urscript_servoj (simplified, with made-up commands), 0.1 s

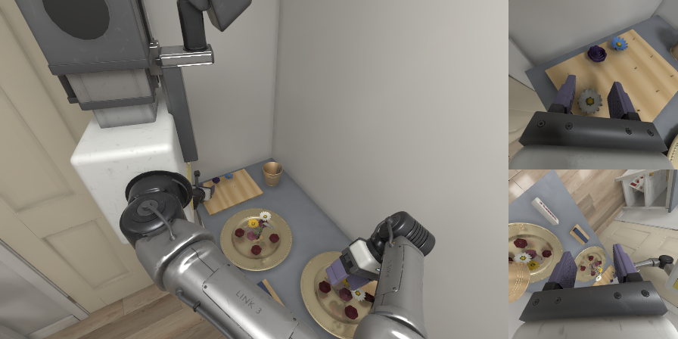R joints 94 58 -103 103 -65 105 -38, 414 -332 409, -58 2 -82, -81 11 58, 60. L joints -50 8 -5 113 111 62 108, 118 380 73, 40 78 -48, 89 -45 0, 53. Torso joints 670. Base. Camera 151 -542 975, 17 73 -66, 97 -23 0
right: servoj([1.6348, 1.0200, -1.7907, 1.7968, -1.1277, 1.8305, -0.6631])
right: rq_move(91)
left: servoj([-0.8650, 0.1384, -0.0838, 1.9660, 1.9425, 1.0856, 1.8814])
left: rq_move(110)
set_torso([0.670])
set_base([0.000, 0.000, 0.0000])

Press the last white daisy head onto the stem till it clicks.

left: servoj([-0.8638, 0.1379, -0.0849, 1.9647, 1.9408, 1.0853, 1.8810])
set_base([0.000, 0.000, 0.0004])
